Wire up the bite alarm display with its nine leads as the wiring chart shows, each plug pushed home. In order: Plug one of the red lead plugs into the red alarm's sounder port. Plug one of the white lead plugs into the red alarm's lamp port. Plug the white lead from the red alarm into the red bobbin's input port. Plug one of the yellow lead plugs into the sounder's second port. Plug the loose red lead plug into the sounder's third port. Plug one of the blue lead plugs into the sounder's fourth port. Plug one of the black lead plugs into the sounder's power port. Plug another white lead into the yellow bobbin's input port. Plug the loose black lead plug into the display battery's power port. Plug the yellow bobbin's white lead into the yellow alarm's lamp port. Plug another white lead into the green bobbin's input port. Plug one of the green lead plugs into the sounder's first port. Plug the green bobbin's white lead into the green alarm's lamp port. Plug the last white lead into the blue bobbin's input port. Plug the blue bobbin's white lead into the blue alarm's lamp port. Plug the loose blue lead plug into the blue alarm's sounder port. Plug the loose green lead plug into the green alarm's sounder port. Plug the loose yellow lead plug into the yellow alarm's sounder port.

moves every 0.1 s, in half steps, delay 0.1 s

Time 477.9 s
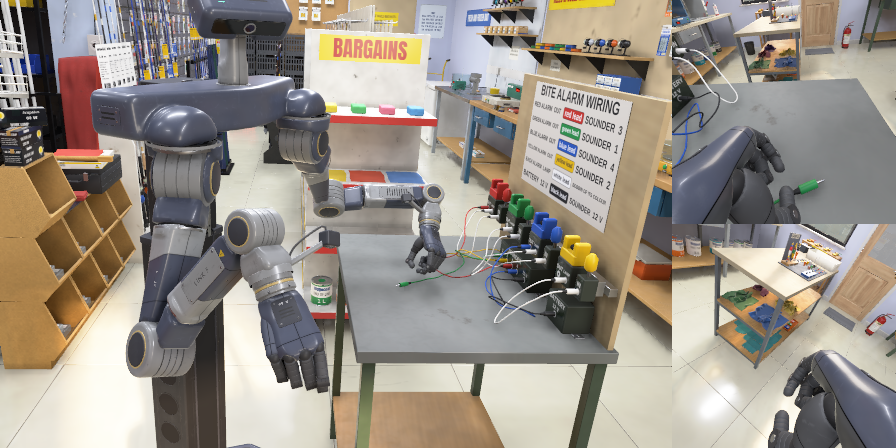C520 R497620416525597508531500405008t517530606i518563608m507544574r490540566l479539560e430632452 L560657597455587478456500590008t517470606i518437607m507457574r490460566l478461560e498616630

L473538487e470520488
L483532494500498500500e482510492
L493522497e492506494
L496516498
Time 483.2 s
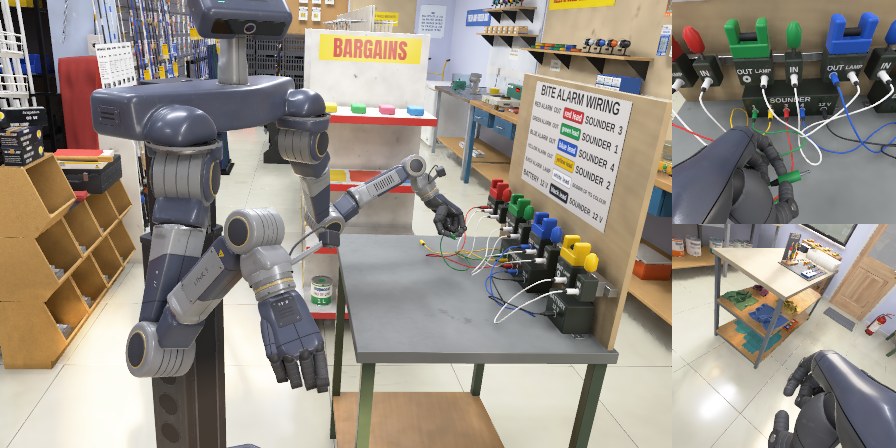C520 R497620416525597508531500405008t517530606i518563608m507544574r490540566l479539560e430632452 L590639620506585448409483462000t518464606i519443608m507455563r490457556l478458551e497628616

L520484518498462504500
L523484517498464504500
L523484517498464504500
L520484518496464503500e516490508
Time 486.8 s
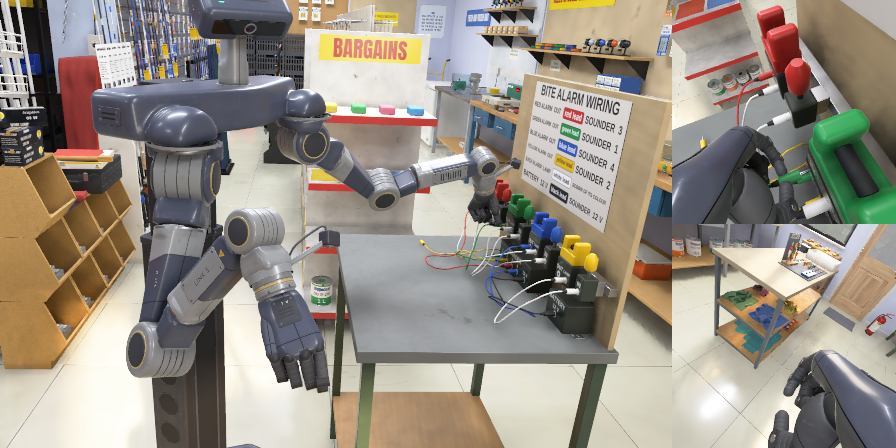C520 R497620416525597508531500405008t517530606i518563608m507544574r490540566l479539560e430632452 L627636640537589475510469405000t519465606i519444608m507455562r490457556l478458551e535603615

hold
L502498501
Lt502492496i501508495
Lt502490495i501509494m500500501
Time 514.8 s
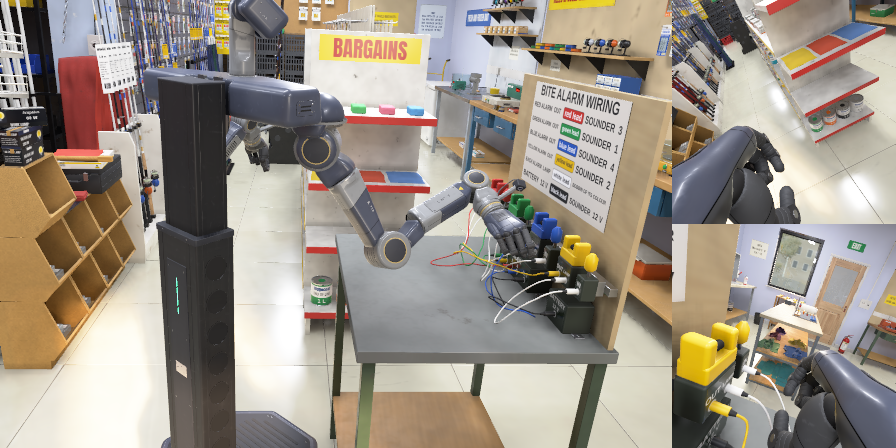C520 R617624551541585468502464407009t517530606i518564608m506544574r490541566l479539560e535625558 L446621720526597501506500400008t517470606i518436608m506456574r490460566l479461559e389629664

R414480495e444534516
R426484494e450528523
R447488495e465518519
R467492496e479510512
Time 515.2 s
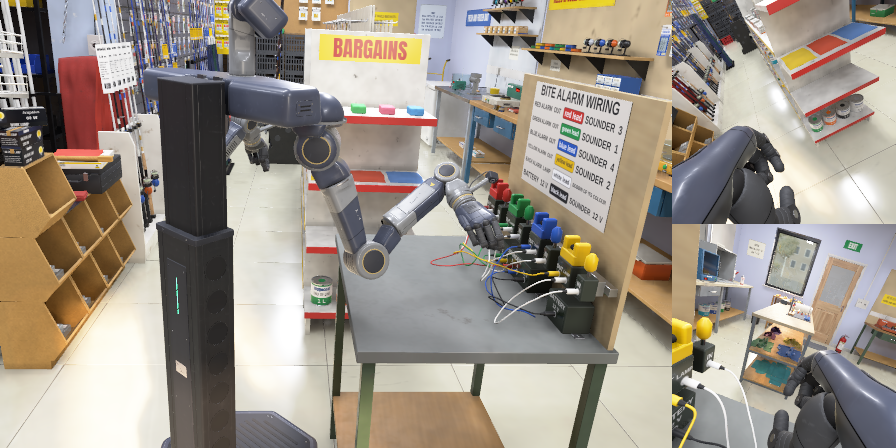C520 R601620550541585468502464407009t517530606i518564608m506544574r490541566l479539560e523632560 L446621720526597501506500400008t517470606i518436608m506456574r490460566l479461559e389629664

R484496497
hold
hold
hold
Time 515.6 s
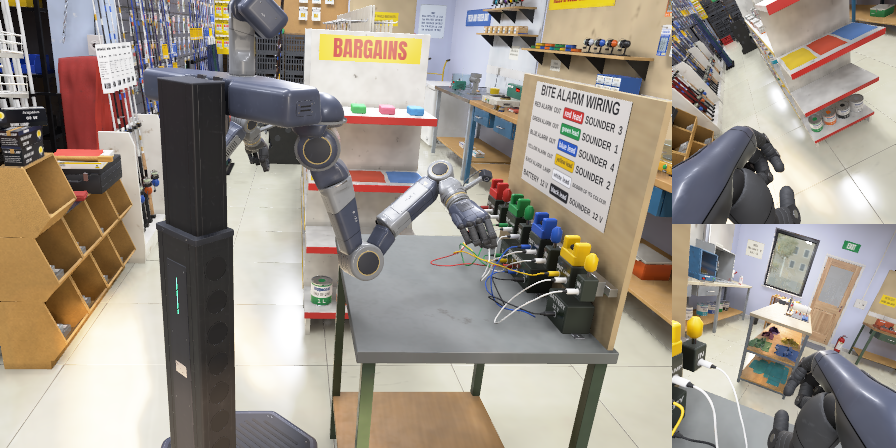C520 R596619550541585468501464407009t517530606i518564608m506544574r490541566l479539560e520634562 L446621720526597501506500400008t517470606i518436608m506456574r490460566l479461559e389629664

hold
R498500499
hold
hold
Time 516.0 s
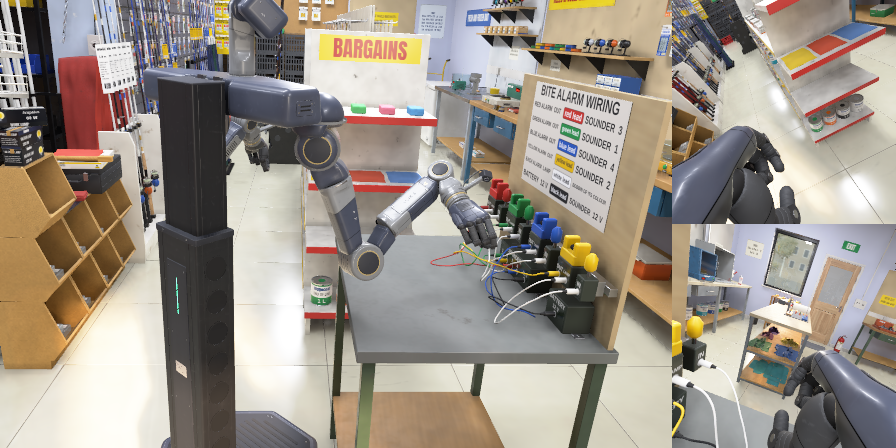C520 R596619550541585467501464407009t517530606i518564608m506544574r490541566l479539560e520634562 L446621720526597501506500400008t517470606i518436608m506456574r490460566l479461559e389629664

hold
hold
hold
hold
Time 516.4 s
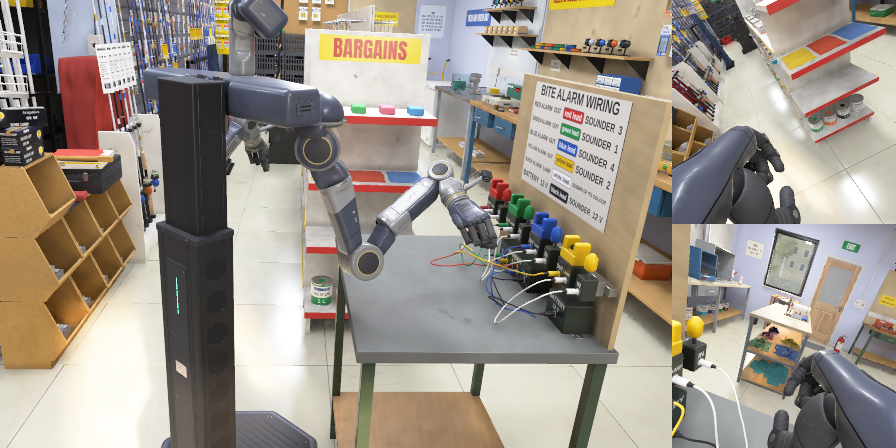C520 R596619550541585467501464407009t517530606i518564608m506544574r490541566l479539560e520634562 L446621720526597501506500400008t517470606i518436608m506456574r490460566l479461559e389629664

done
